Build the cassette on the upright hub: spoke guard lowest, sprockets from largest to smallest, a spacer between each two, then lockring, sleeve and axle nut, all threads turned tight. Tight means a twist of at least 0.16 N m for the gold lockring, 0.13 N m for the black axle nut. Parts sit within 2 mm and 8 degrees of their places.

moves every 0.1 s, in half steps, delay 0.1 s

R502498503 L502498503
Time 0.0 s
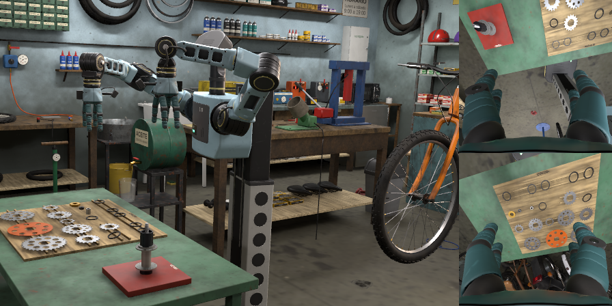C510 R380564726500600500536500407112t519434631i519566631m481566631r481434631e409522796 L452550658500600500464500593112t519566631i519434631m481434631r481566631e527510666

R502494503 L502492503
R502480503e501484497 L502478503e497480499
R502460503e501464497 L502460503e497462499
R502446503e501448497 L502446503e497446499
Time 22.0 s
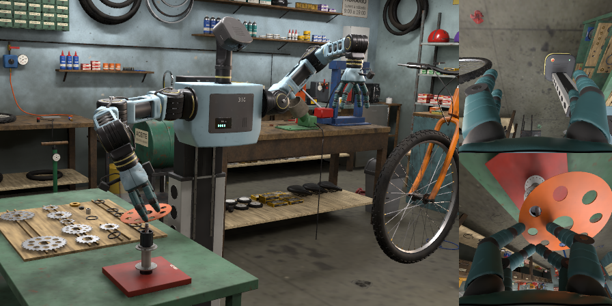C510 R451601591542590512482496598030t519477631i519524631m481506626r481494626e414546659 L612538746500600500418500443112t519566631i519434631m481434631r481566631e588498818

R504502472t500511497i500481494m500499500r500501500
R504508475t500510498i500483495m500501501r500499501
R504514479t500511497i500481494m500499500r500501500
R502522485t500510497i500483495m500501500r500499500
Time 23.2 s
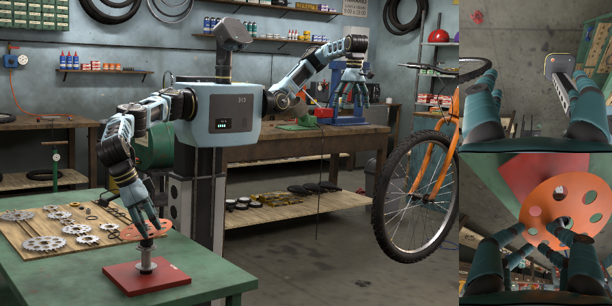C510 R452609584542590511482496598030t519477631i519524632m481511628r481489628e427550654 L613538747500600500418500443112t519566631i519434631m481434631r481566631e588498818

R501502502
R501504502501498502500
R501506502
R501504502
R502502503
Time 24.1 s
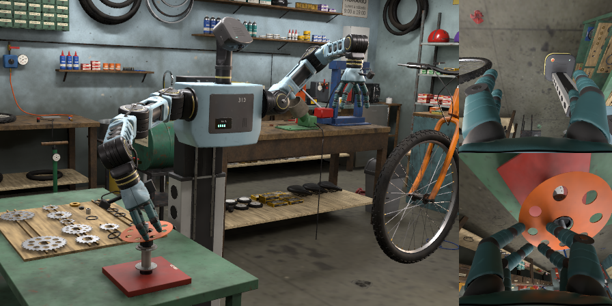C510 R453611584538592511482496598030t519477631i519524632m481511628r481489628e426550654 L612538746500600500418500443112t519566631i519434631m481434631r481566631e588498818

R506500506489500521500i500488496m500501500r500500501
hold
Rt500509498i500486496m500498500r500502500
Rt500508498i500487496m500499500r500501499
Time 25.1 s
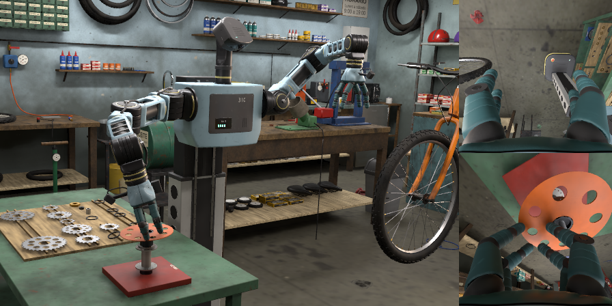C510 R453611584529595506482499598030t519477631i519523631m481513629r481487629e422548655 L612538746500600500418500443112t519566631i519434631m481434631r481566631e588498818

Rt500497500i500503500m500513502r500487502
Rt500497500
Ri500504500
Ri500504500
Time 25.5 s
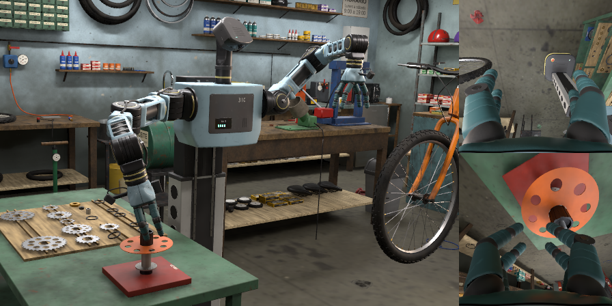C510 R454611584529595506482499598034t519474631i519524631m481525631r481475631e422548655 L613538746500600500418500443112t519566631i519434631m481434631r481566631e588498818

Ri500504500
R499496503i500505500
R501494502
hold
Ri500504501
hold
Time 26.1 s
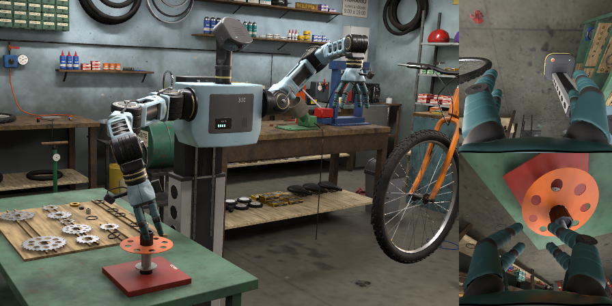C510 R454611584529595506482499598037t519474631i519527631m481526631r481474631e423548655 L612538746500600500418500443112t519566631i519434631m481434631r481566631e588498818

hold
R499480503
R498464504i500501500m500499500r500501500
R489450509499500503500t500504499i500494499m500494499r500506499
R477448516499496503500t500508498i500487497m500489497r500512497
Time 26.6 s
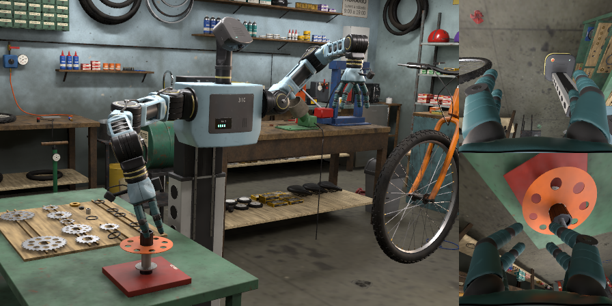C510 R453606584529595506482499598036t519474631i519527631m481524631r481475631e421546656 L613538746500600500418500443112t519566631i519434631m481434631r481566631e588498818

R463458527501494502500t500500501i500499500m500501500r500499500
R447470536500492500500t500497501i500503501
R430484546500490500500
R414494556500488500500m500503501
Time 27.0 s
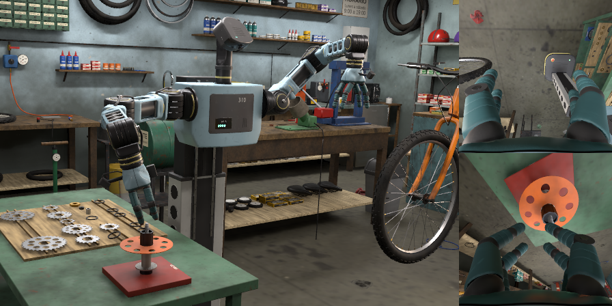C510 R447601588528596507479499598033t519475631i519524631m481523630r481477630e413544660 L613538747500600500418500443112t519566631i519434631m481434631r481566631e588498818

R402500565501486502500i500501500
R393502571501484502500
R388504574501484502500
R386508575501484502500
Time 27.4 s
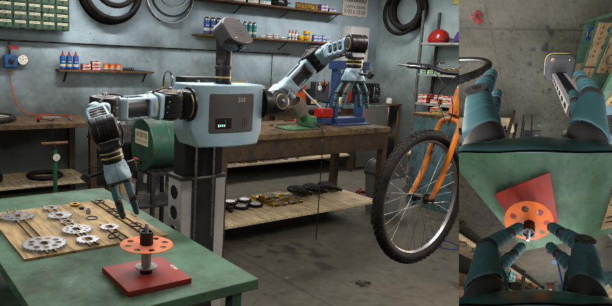C510 R431601598527596508471500596035t519474631i519526631m481525631r481475631e399543670 L612538747500600500418500443112t519566631i519434631m481434631r481566631e588498817

R388520574499484503500
R391532572499484503500
R395542570501484502500e458496558
R395550570501484502500e464498554
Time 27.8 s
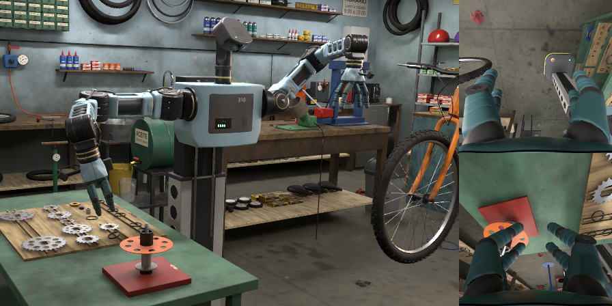C510 R410606612524596510461500592035t519474631i519526631m481525631r481475631e390542681 L612538747500600500418500443112t519566631i519434631m481434631r481566631e588498817

R396554569500484500500e469500549
R398556568498484501500e474498546
R398554568498486501500e476500542
R398554568499486503500
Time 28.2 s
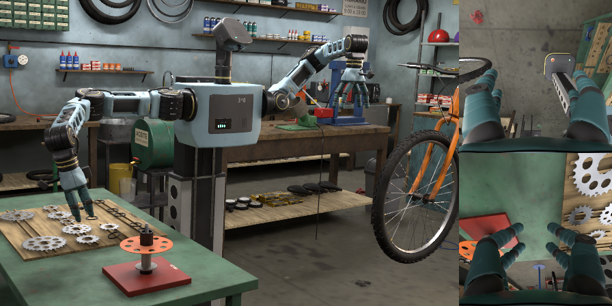C510 R393615623523597512453500588035t519474631i519526631m481525631r481475631e386542690 L612538746500600500418500443112t519566631i519434631m481434631r481566631e588498817

R403552564499486503500
R410550560499486503500
R423548550499488503500
R438548541499490503500
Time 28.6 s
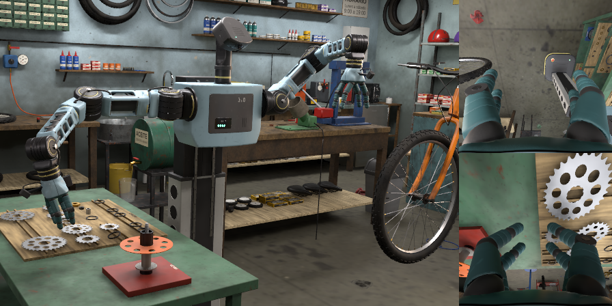C510 R379623632522597513447500585035t519474631i519526631m481525631r481475631e384542694 L612538747500600500418500443112t519566631i519434631m481434631r481566631e588498817

R459546529499492503500
R475544517499494503500
R489530509
R496514505498498501500
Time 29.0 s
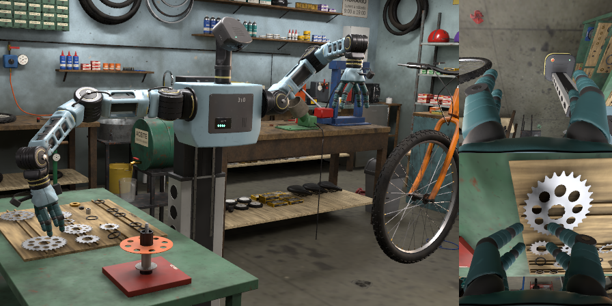C510 R372631636520597514443500582035t519474631i519526631m481525631r481475631e385543692 L612538747500600500418500443112t519566631i519434631m481434631r481566631e588498817

hold
R501498502
hold
hold
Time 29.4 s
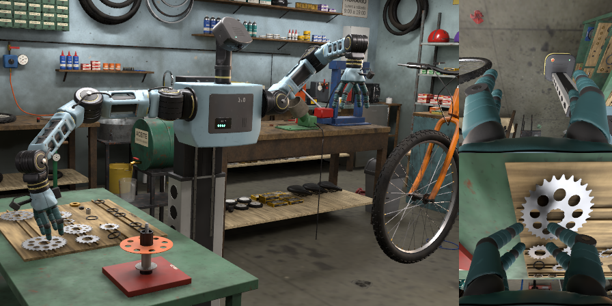C510 R372632636520597514443500582035t519474631i519526631m481525631r481475631e385543692 L612538747500600500418500443112t519566631i519434631m481434631r481566631e588498817

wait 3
R503500501
hold
hold
R501498502
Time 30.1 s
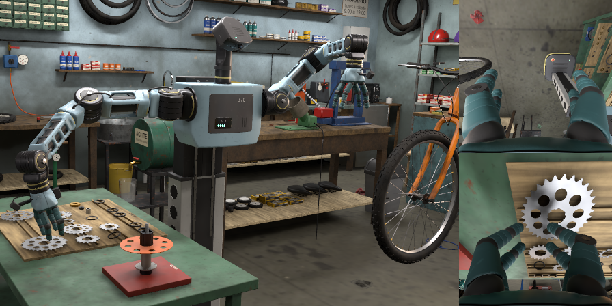C510 R372632636520597514443500582035t519474631i519526631m481525631r481475631e385543692 L612538746500600500418500443112t519566631i519434631m481434631r481566631e588498817

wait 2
R499510503
R499522503
R501532502
R501532502
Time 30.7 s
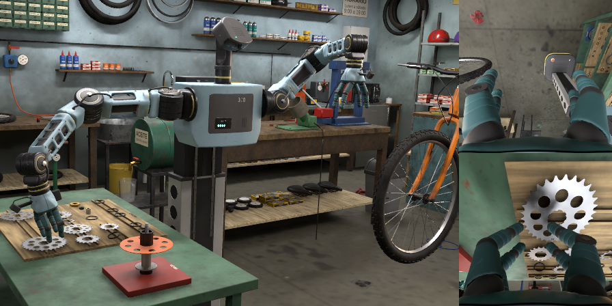C510 R372635636520597514443500582035t519474631i519526631m481525631r481475631e386544690 L612538747500600500418500443112t519566631i519434631m481434631r481566631e588498817

R501528502
R499520503
R499512503
hold
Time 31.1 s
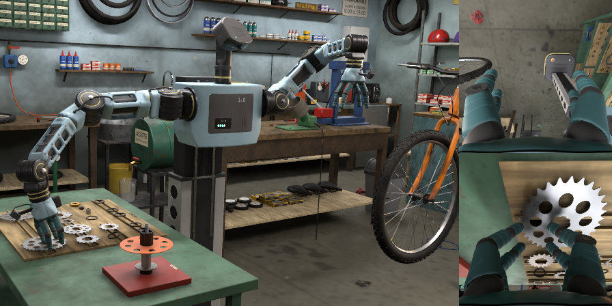C510 R372640636520597514443500582035t519474631i519526631m481525631r481475631e387545688 L612538746500600500418500443112t519566631i519434631m481434631r481566631e588498817

R499500503
Rt500505500i500495500m500495500r500505500
Rr500509500
Rt500505500i500495500m500495500r500504500
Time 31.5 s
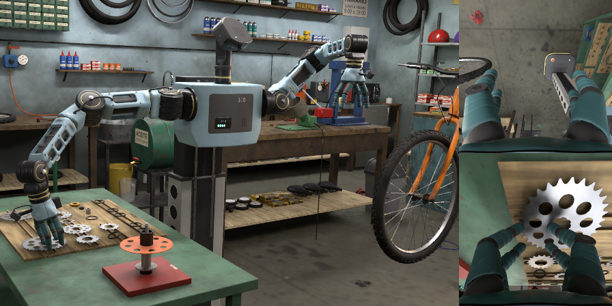C510 R372640636520597514443500582028t519478631i519523631m481522631r481479631e387545688 L612538746500600500418500443112t519566631i519434631m481434631r481566631e588498817

Rt500505500i500495500m500495500r500504500
Rt500499500i500499500m500495500r500503500
Rt500503499i500495499m500496499r500504499
Rt500509497i500487495m500490496r500511496
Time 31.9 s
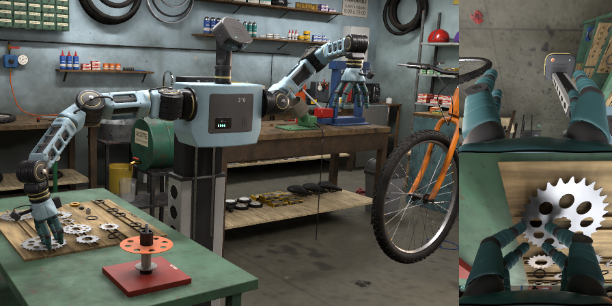C510 R372640636520597514443500582027t519478631i519521631m481517631r481483631e387545688 L612538747500600500418500443112t519566631i519434631m481434631r481566631e588498817

Rt500514495i500479492m500483493r500517493
Rt500515495i500478491m500484493r500516493
Rm500490495
Rm500494497r500506497
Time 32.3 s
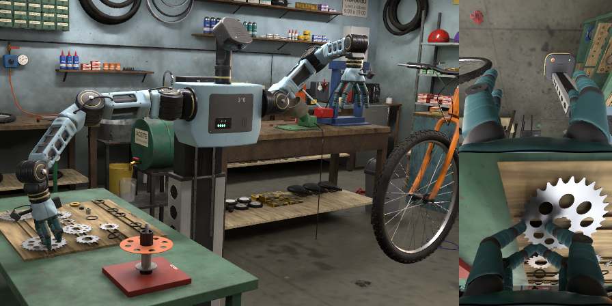C510 R372640636520597514443500582026t519479631i519521631m481506626r481494626e387545688 L612538746500600500418500443112t519566631i519434631m481434631r481566631e588498817

R501494502
R501490502
R501482502
R501478502e493500516
R501472502
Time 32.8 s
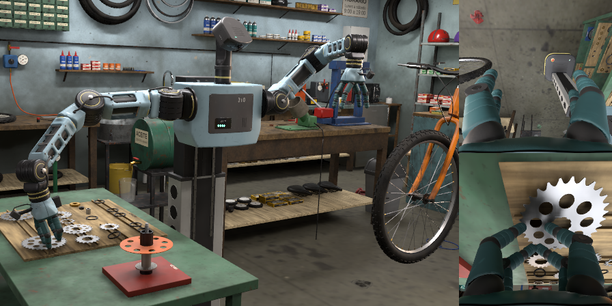C510 R372638636520597514443500582026t519479631i519521631m481506627r481494626e386544689 L612538746500600500418500443112t519566631i519434631m481434631r481566631e588498817

R499470503
R501476502
hold
R501492502
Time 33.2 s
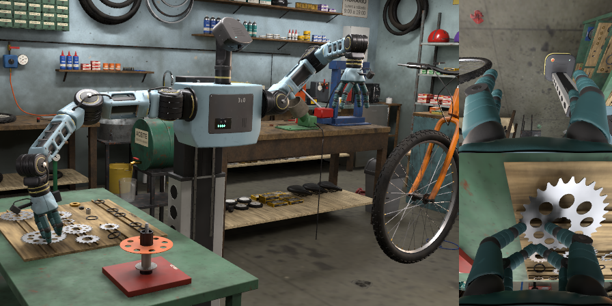C510 R372634636520597514443500582026t519479631i519521631m481506627r481494626e385544692 L612538747500600500418500443112t519566631i519434631m481434631r481566631e588498817

R501496502
hold
hold
R514488492502504499500
R528478484502508499500
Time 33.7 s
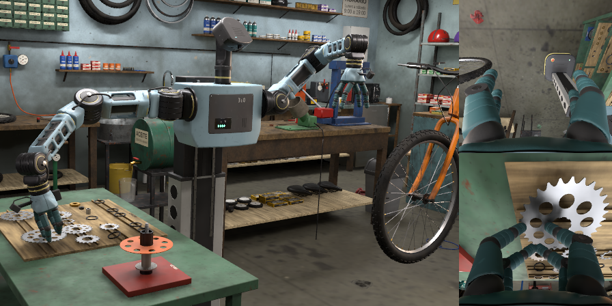C510 R372634636520597514443500582026t519479631i519521631m481506627r481494626e385544692 L612538746500600500418500443112t519566631i519434631m481434631r481566631e588498817

R542468473503512498500
R550464470503514498500
R552462467503514498500
R555462467502514496500
